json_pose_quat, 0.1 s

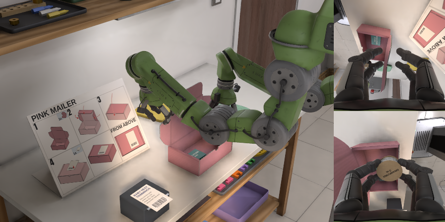R 448 -71 136, 0 8 -100, -100 6 0, 35, tips 19 -25 146, 18 26 146, -18 27 146, -18 -26 146. L 561 144 219, 2 -41 -91, 99 14 -4, 30, tips 18 23 147, 18 -23 147, -18 -23 147, -18 23 147. Base. Camera -324 1179 993, 56 -67 -48, -77 -64 0
{"right": {"position": [0.448, -0.071, 0.136], "rotation": [0.028, -0.687, 0.726, 0.027], "gripper": 0.035, "thumb": [0.019, -0.025, 0.146], "index": [0.018, 0.026, 0.146], "middle": [-0.018, 0.027, 0.146], "ring": [-0.018, -0.026, 0.146]}, "left": {"position": [0.561, 0.144, 0.219], "rotation": [0.145, 0.638, 0.741, -0.150], "gripper": 0.030, "thumb": [0.018, 0.023, 0.147], "index": [0.018, -0.023, 0.147], "middle": [-0.018, -0.023, 0.147], "ring": [-0.018, 0.023, 0.147]}, "base": [0.000, 0.000, 0.000]}

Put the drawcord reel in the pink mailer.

{"right": {"position": [0.445, -0.059, 0.136], "rotation": [0.031, -0.699, 0.714, 0.032], "gripper": 0.020, "thumb": [0.018, -0.009, 0.141], "index": [0.020, 0.003, 0.138], "middle": [-0.016, 0.003, 0.138], "ring": [-0.016, -0.002, 0.138]}, "left": {"position": [0.565, 0.144, 0.215], "rotation": [0.133, 0.696, 0.692, -0.135]}}
